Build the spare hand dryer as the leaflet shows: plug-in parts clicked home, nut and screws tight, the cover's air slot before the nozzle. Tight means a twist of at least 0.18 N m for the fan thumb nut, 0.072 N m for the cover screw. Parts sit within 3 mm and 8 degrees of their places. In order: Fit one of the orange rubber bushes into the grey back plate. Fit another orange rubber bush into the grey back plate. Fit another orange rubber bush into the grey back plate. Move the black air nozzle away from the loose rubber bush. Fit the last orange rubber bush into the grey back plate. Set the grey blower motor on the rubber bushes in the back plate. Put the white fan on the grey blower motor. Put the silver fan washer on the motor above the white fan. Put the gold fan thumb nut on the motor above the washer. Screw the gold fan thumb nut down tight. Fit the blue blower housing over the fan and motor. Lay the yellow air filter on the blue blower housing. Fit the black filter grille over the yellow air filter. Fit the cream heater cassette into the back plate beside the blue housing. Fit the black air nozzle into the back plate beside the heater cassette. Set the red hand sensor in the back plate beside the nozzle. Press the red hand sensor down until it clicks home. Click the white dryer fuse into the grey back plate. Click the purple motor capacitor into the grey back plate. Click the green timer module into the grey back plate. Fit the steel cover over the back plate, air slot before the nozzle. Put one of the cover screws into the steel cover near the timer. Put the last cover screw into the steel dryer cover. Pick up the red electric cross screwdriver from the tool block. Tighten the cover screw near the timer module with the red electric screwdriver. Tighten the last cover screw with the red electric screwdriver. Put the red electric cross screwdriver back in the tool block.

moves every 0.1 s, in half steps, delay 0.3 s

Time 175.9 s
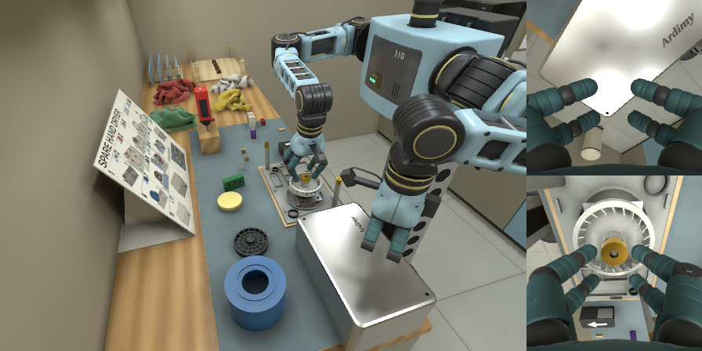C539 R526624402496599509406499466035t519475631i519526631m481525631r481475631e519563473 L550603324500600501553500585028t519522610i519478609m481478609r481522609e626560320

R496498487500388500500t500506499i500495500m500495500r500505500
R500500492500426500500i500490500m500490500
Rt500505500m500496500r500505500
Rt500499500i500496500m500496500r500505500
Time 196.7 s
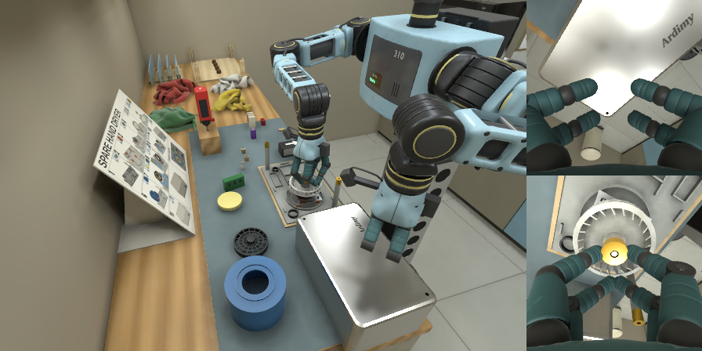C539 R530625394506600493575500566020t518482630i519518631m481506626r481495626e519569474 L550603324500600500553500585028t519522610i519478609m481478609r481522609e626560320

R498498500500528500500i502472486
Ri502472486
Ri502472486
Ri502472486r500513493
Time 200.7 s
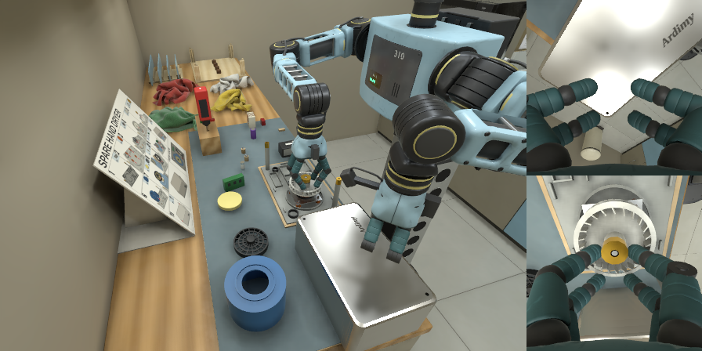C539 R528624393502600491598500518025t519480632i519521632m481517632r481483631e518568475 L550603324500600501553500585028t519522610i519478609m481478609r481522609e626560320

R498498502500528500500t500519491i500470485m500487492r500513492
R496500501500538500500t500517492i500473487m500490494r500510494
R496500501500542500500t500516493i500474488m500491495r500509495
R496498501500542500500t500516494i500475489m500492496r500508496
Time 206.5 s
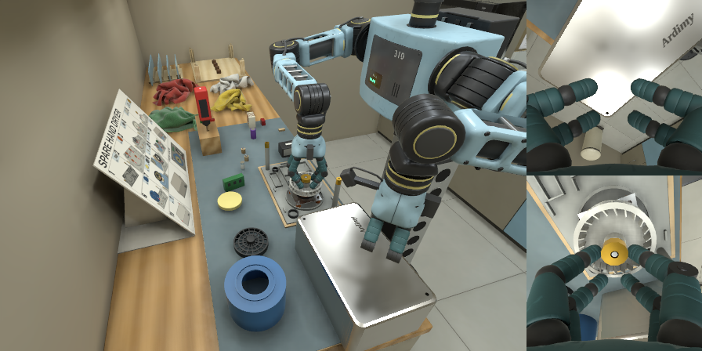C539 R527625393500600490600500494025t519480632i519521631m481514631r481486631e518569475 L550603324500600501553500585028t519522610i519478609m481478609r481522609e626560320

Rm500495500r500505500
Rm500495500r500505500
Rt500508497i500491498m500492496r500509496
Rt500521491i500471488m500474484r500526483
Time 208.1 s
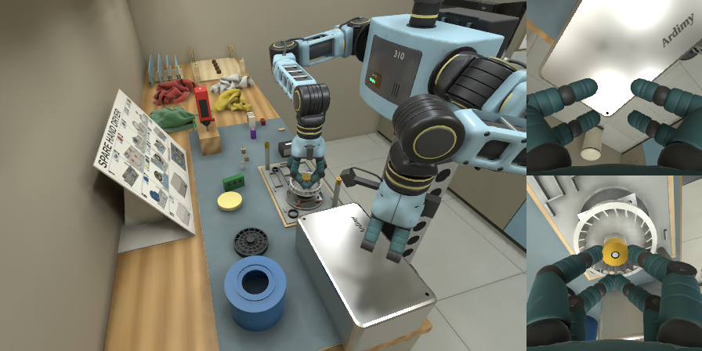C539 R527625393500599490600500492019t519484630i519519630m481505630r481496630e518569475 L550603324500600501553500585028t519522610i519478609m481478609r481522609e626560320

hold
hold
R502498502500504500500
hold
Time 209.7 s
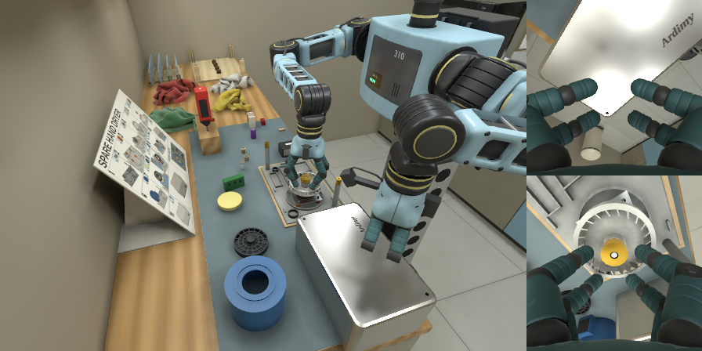C539 R526625394498600491597500474041t518472630i519529631m481523631r481478631e518569475 L550603324500600501553500585028t519522610i519478609m481478609r481522609e626560320

hold
Lt500503503i500497503m500497504r500503504
Lt500519513i500481513m500480514r500520514
Lt500539516i500453515m500453516r500547516
Lt500555506i500441505m500441505r500559505
Lt500553490i500446491m500446491r500554491
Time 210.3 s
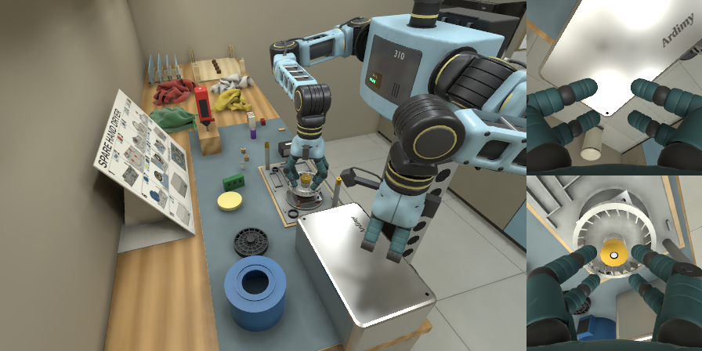C539 R527625394498600491597500474034t519475630i519525631m481525631r481475631e518569475 L550603324500600501553500585029t519523610i519477610m481478609r481522609e626560320

Lt500533487
Lt500515490r500516490
hold
Lm500498498
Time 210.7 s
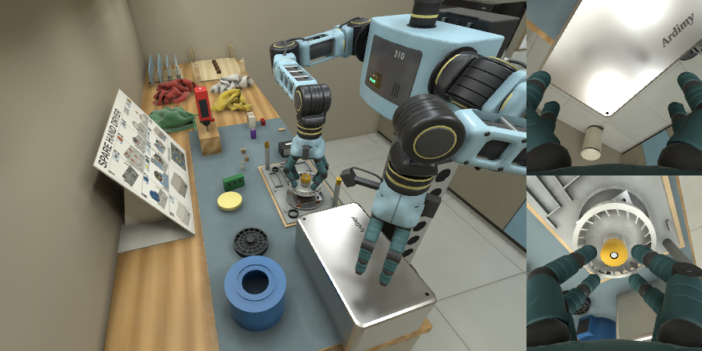C539 R526625394498600491597500474034t519475630i519525631m481525631r481475631e518569475 L550603324500600501553500585112t519580622i519421622m481421623r481579623e626560320

R501484504 L489498502t500487508i500513508m500513508r500487508
R501460504 L467498500500502500500
R496432522 L435498500t500487508i500513508r500488507
R489414549 L405500499t500489507i500512507m500511506r500488507e405448497
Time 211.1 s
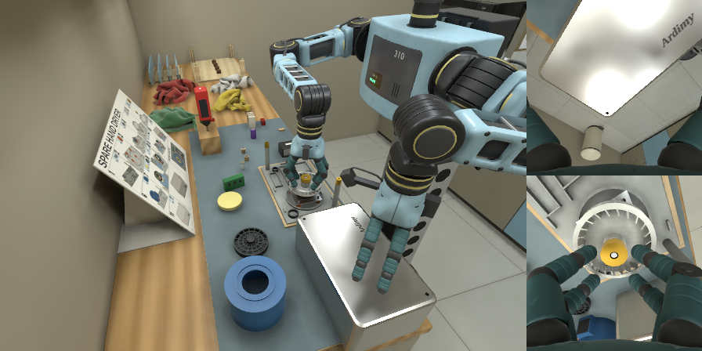C539 R527625394498600491597500474034t519475630i519525631m481525631r481475631e518568475 L550603324500600501553500585112t519590616i519409615m481408615r481592615e626560320

R483412582502500498500 L380502498500502502500t500495503i500505503m500510506r500493505e385440503
R476424609 L369502496498504502500t500496503i500505503m500505504
R472440629504500499500 L367508495t500498502i500504503m500504503r500496503
R470456639506500499500 L367514495498504502500
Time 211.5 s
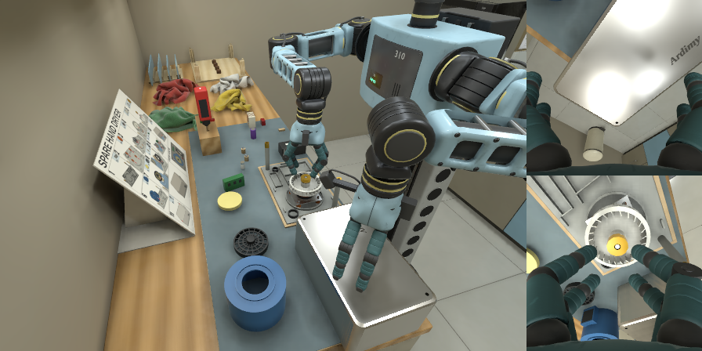C539 R526614397497600490597500474034t519475630i519525631m481525631r481475631e517565477 L539604323501600501554498584112t519575625i519423624m481421623r481578624e618556319

R469468643 L368524498499504504500t500498501i500501501m500503502r500496502
R469476643507500497500 L371534496t500499500i500501501m500501501r500498501
R469482645507500497500 L378548498
R469488647 L392564498497504504500
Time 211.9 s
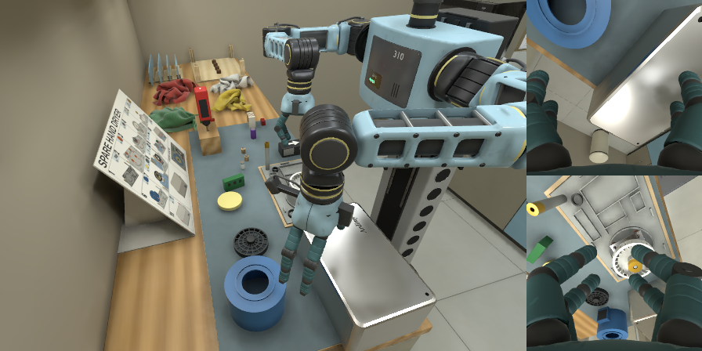C539 R521605417498600492597500474034t519475630i519525631m481525631r481475631e513561495 L518605322502600501556498583112t519573628i519427627m481427627r481573627e597548322

R469492647507498497500 L419572499
R469494647 L451570501
R471496647507500497500 L477552502
R471500645506500499500 L494532501
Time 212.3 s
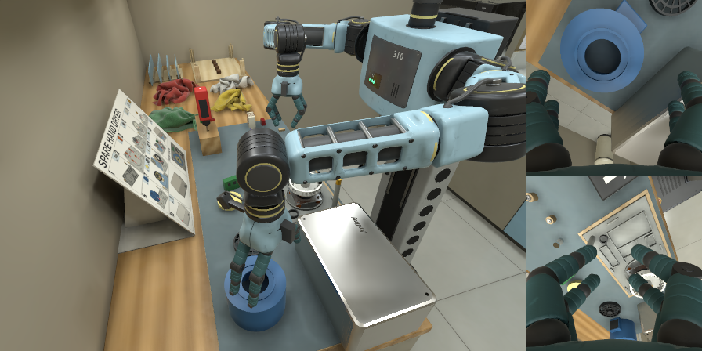C539 R516602440498600494597500474034t519475630i519525631m481525631r481475631e514561516 L498613321502600502557498582112t519572627i519427627m481427628r481572628e576550331

R471502645506500499500
R469504645507500497500
R469506645507500497500 L502500500500500502500
R470508641
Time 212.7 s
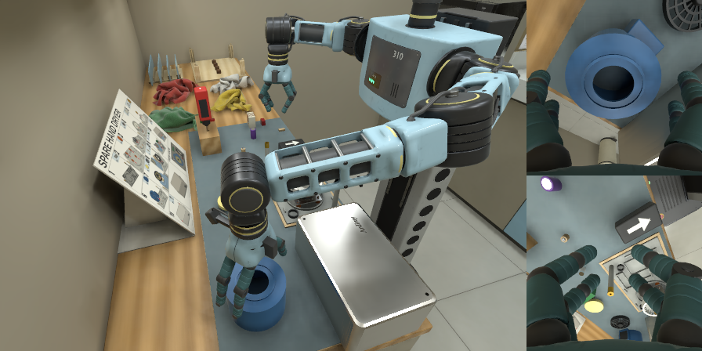C539 R511602463499600496597500474034t519475630i519525631m481525631r481475631e523561537 L494622322501600501558499582112t519572627i519427628m481427628r481572628e568555336

R474508627506500499500
R479506604
R486504573
hold
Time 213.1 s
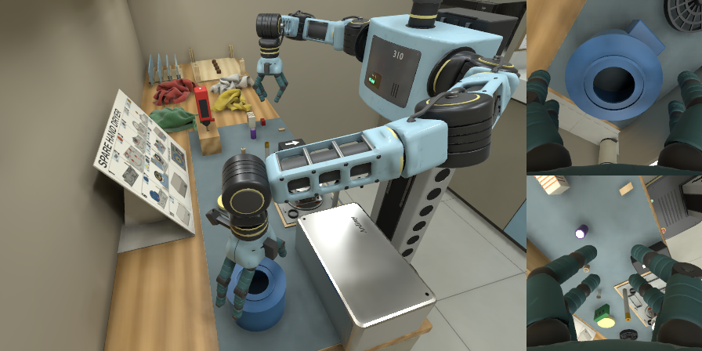C539 R505603489500600498597499474034t519475630i519525631m481525631r481475631e540562556 L494622322500600501558500582112t519572627i519427628m481427628r481572628e568556336

hold
hold
R502500502502500500500
hold
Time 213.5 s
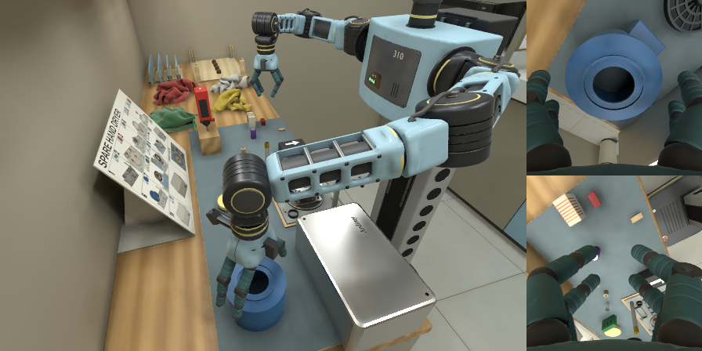C539 R503603498501600499597499474034t519475630i519525631m481525631r481475631e546561560 L494622322500600501558500582112t519572627i519427627m481427628r481572628e568556336

hold
hold
R502500498
R503500496 L504498499
hold
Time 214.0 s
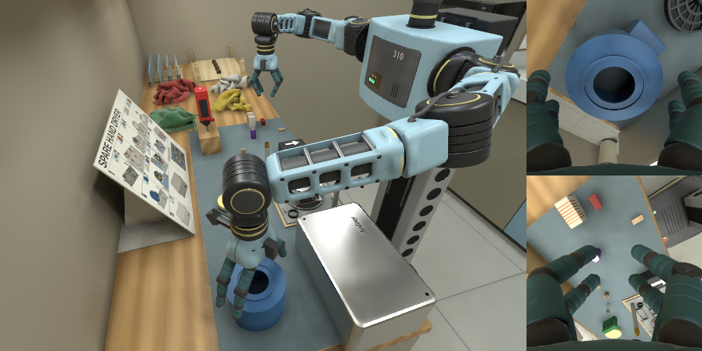C539 R503603498500600500597500474034t519475630i519525631m481525631r481475631e546561560 L494622322500600501558500582112t519572627i519427628m481427628r481572628e569556336

hold
hold
R502498500
hold
L502502500
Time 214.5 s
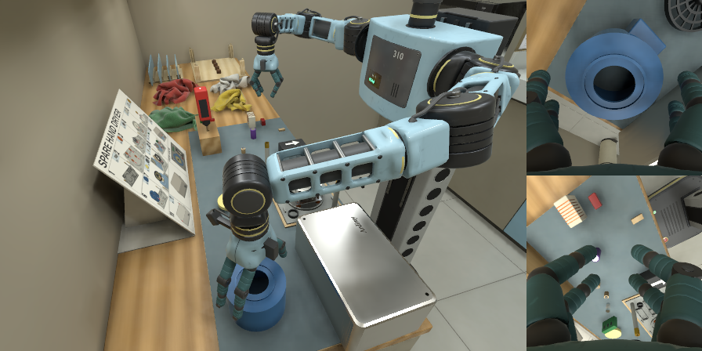C539 R503604498501600500597500474034t519475630i519525631m481525631r481475631e546561560 L494622321500600501558500582112t519572627i519427628m481427628r481572628e569556336

L504510501
L504520501498500500500
L504526501
L504526501
L504518501
hold
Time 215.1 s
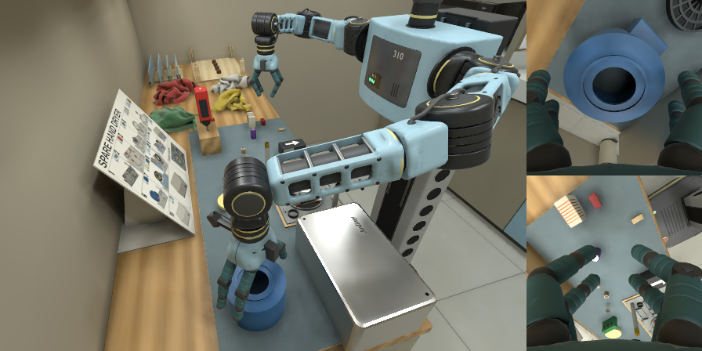C539 R503603498500600500597500474034t519475630i519525631m481525631r481475631e546561560 L494624321500600500558500582112t519572627i519427628m481427628r481572628e569556336

hold
Lt500495503i500507503m500508503r500495503
Lt500489504i500512504m500512504r500489504
Lt500489503i500511503m500511503r500489503
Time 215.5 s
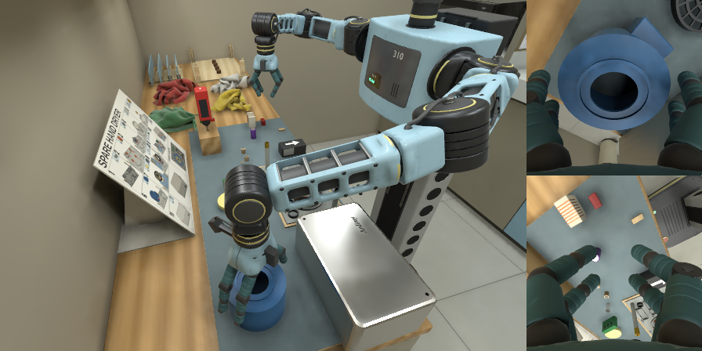C539 R503603498500600500597500474034t519475630i519525631m481525631r481475631e546561560 L494627321500600500558500582112t519572627i519427628m481427628r481572628e568558336

Lt500489504i500517505m500518505r500482505
Lt500479504i500535504m500535503r500466504
Lt500484504i500528505m500527504r500473505
Lt500483503i500529504m500529503r500471504
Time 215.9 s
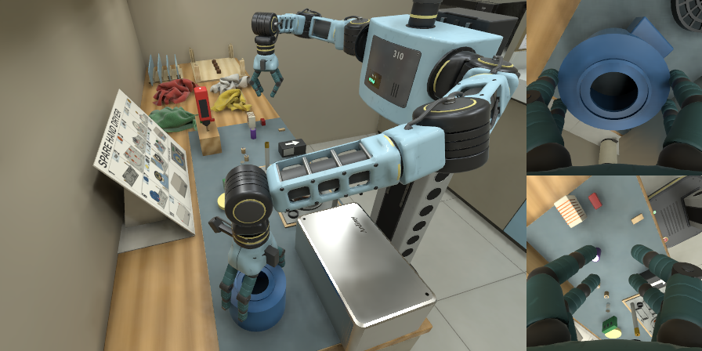C539 R503603498500600500597500474034t519475630i519525631m481525631r481475631e546561560 L494627321500600500558500582107t519561632i519438631m481439632r481562631e568558336

Li500530504r500470504
Lt499483503m500529503
hold
hold
L504476503
